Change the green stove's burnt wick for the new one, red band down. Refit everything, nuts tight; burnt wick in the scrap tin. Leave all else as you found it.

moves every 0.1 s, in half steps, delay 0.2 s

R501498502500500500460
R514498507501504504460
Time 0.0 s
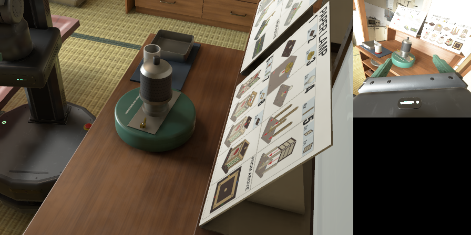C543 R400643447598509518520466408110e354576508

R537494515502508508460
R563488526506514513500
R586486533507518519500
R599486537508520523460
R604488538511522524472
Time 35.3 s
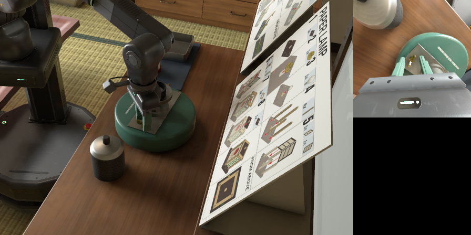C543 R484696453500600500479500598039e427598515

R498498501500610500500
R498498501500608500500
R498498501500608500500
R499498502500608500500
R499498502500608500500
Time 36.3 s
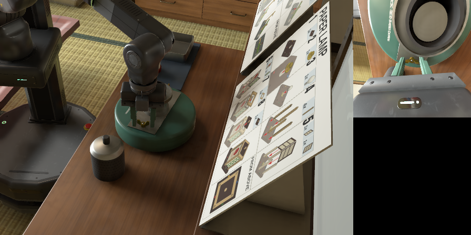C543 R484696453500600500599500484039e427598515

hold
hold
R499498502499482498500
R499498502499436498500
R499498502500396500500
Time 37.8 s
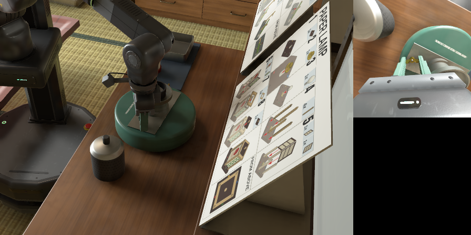C543 R483696453500600500464500593033e427598515

R499498502500380500500
R499498502500400500510
R499498502500446500506
R499498502500484500500
hold
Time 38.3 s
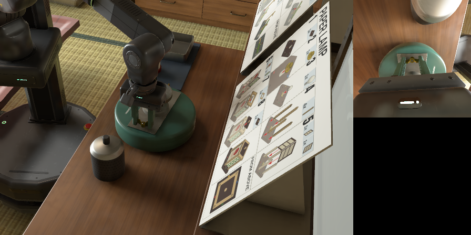C543 R483696453500600500402500520033e427598515

hold
R499498502
R499498502500518500500
R499498502500564500500
R498498501500602500500
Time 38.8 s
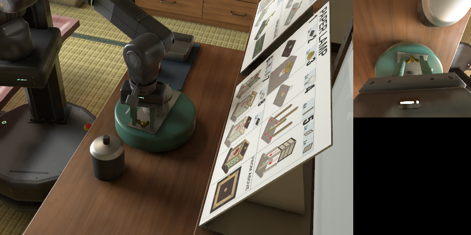C543 R484696453500600500402500520039e427598515

R498498501500616500500
R498498501500618500500
R499498502500620500500
R499498502500620500500
R499498502500618500500
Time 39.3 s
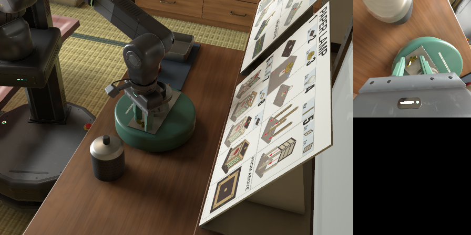C543 R484696453500600500461500592039e427598515

R498498501500618500500
R498498501500618500500
R498498501500618500500
R499498502500618500500
R499498502500618500500
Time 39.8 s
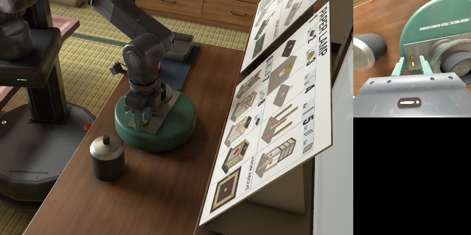C543 R484696453500600500565500576039e427598515

R499496502500618500500
R498496501500618500500
R498498501498620501500
R498500501498620501500
R499498502499618498500
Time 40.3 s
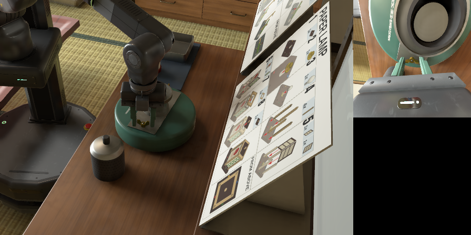C543 R484696453500600500597500475039e427598515

R499498502499618498500
R499498502500618500500
R499498502500600500500
R498498501500554500500
R498498501500516500500
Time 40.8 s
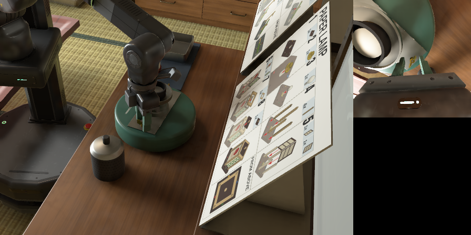C543 R484696453499600500521500402039e427598515

hold
hold
R499498502500500500468
hold
hold
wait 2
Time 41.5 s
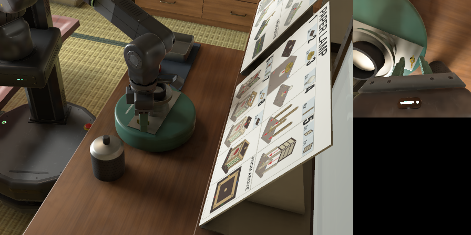C543 R484696453499600500506500400031e427598515

hold
R497498503500482500500
R497498503500438500500
R499498502500404500500
R499498502500392500500
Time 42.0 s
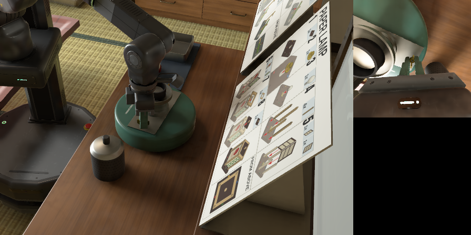C543 R484696453499600500527500404012e427598515

R499498502500388500500
R499498502500388500500
R499498502500388500500
R499498502502388499500
R499498502502388499500
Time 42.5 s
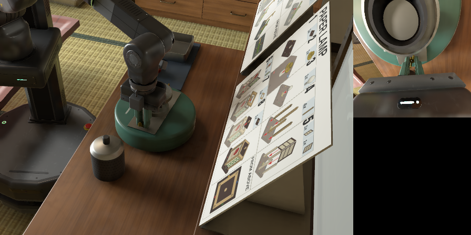C543 R483696453500600499597500474012e427598515

R499498502500388500500
R499498502500388500500
R501498502500388500500
R501498502500388500500
R501498502500388500500
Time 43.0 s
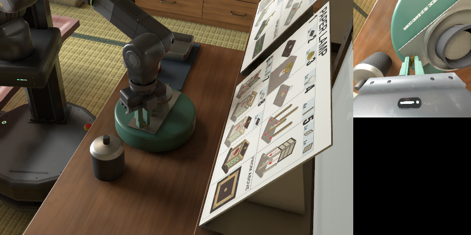C543 R483696453500600500570500571012e427598515

R501498502499388498500
R501498502499388498500
R501498502500390500500
R499498502500390500500
R499498502500388500500
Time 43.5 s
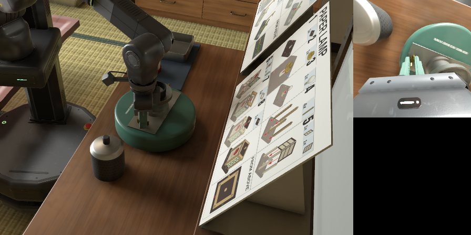C543 R483696453500600500473500596012e427598515

R499498504500388500500
R499498504500388500500
R499498504502388499500
R499498504502388499500
R499498504500388500500
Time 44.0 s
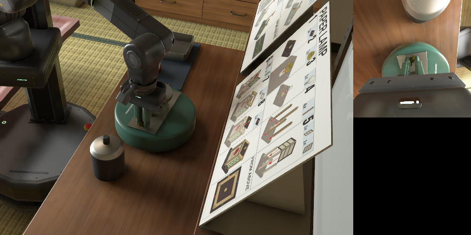C543 R483696453499600500403499525012e427598515

R499498504500406500500
R499496502502448499500
R499494502
hold
hold
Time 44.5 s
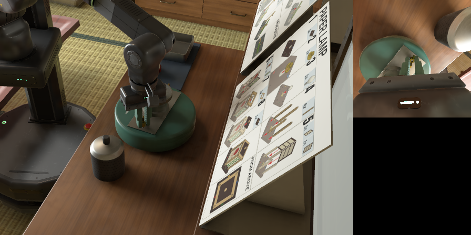C543 R484696453499600501408500461012e427598515

hold
R497486503499500498500
R493474504
R474476511
R454488521
R440500537
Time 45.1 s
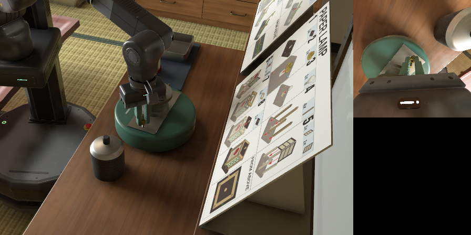C543 R483693453500600500408500461012e425595516

R437508550
R450516547
R470522533
R486522518
R494516508
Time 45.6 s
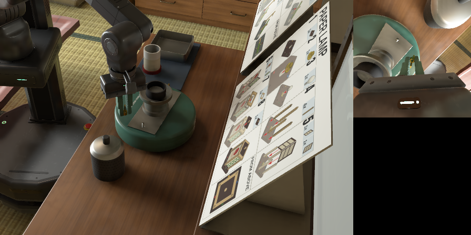C543 R469695463500600500408500461012e417586522

R499508502
R498502501
hold
hold
R498500501498500501518
hold
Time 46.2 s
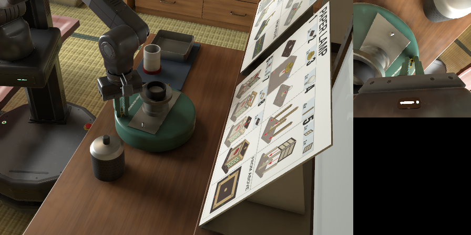C543 R468698465500600500408500461012e418586522

hold
hold
hold
hold
R498486501
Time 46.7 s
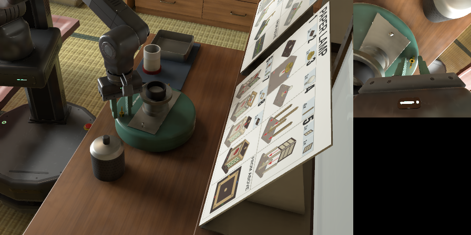C543 R468698465500600500408500461030e418586522

R498464501
R498454507500506500500
R495462514500516500500
R492476531500534500500
R489482551500558500500
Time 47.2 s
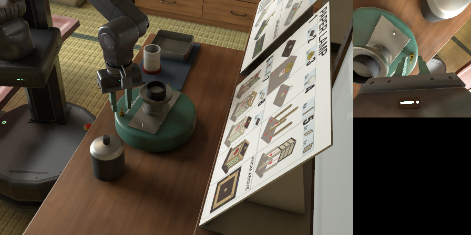C543 R467691466500600500406500466030e415583525

R494486570500578500500
R505492579500592500500
R520496582500598500500
R535498577500600500500
R550498569500602500500
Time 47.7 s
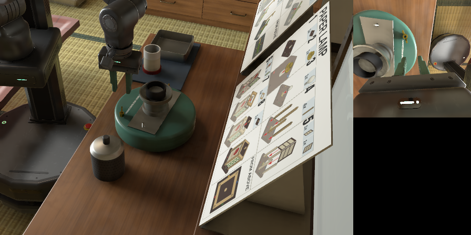C543 R469688484500600499407500538030e412577535

R563498558502602499500
R572500543502600499500
R577500525500600500500
R573498503500598500509
R568498484499592498500
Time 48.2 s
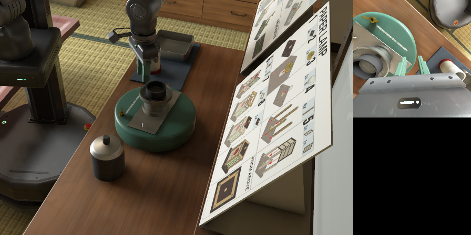C543 R486688497499600500477500597030e421581541

R555500475499578498500
R539500477499556498500
R521498484499532498500
R506498492500514500500
hold
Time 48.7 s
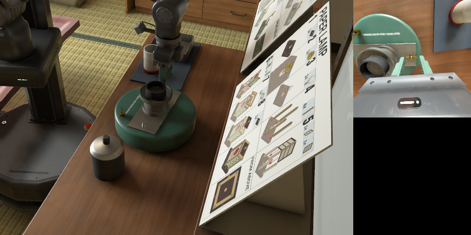C543 R500688492500600500538500593039e430588538

hold
hold
hold
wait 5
R500516500501500498500
R499532498
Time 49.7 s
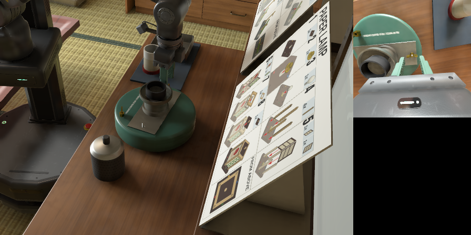C543 R500688492499600500539500592039e430589537

R499536498
R498530501499500498485
R498518501
R498506501
hold
